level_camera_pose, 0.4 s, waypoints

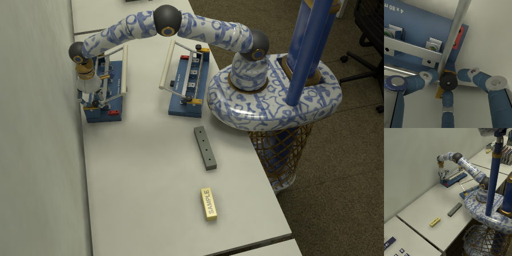R -386 1049 963, -1 100 1, -13 1 -99, 33, tips 0 -25 146, 22 12 147, -21 12 147. Base. Camera 1158, 0 78 62, 100 0 0
R403762491499600501487501401033t500500500i500500500m500500500 B500500500

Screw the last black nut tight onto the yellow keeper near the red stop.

R403762491499600501572502431034t500501500i500499500m500499500
